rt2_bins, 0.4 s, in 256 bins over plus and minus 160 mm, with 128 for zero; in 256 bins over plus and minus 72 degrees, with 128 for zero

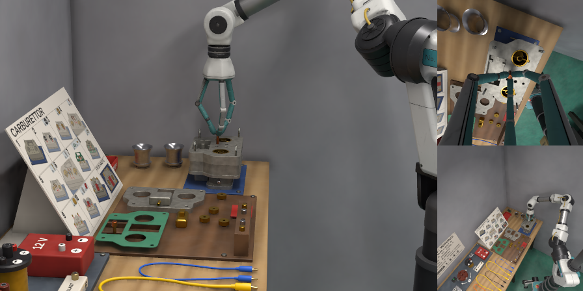R 165 -687 129, -1 0 -100, -69 72 0, 6, tips 0 -9 199, 8 5 199, -8 5 199. Base. Camera 1109 966 644, -48 -83 -28, -87 49 2

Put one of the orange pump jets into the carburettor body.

0 128 128 113 128 128 128 255 128 128 128 128 128 128 128 128 128 128 128 128
